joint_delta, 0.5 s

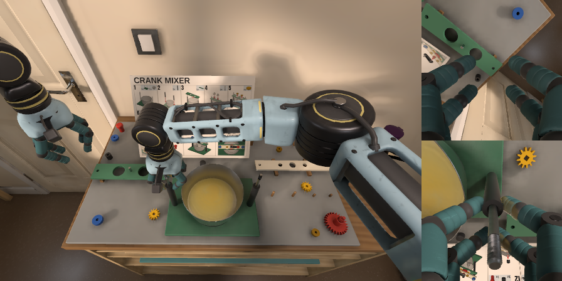R joints 88 -5 -100 79 89 -79 -6, 403 116 999, 1 1 -100, 0 100 1, 13, tips 18 -14 131, 19 16 131, -19 6 128, -19 -5 128. L joints 102 76 -94 114 96 -96 -11, 420 330 1122, 0 -1 -100, -64 77 0, 33, tips 19 25 131, 19 -24 132, -19 -24 131, -19 24 131. Torso joints 802. Base. Head 0 50. Camera 131 3 1498, 64 0 -77, 0 -100 0

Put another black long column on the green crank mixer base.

R497499498498497503500487t500512495i500479490m500489494r500510494 L498499499499499503488503t500503500i500497500m500497500r500503500 B500500500
